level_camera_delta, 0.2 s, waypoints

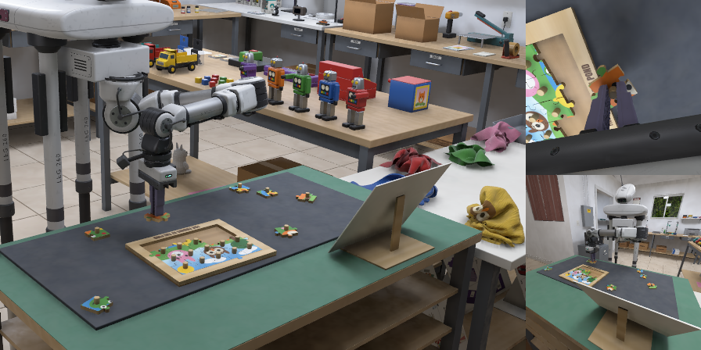R -227 673 1620, 0 100 0, -60 0 80, 10. Base. Camera 750, 2 33 94, 100 -5 0

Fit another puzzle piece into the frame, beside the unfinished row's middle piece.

R558500483500514500490 B500500500
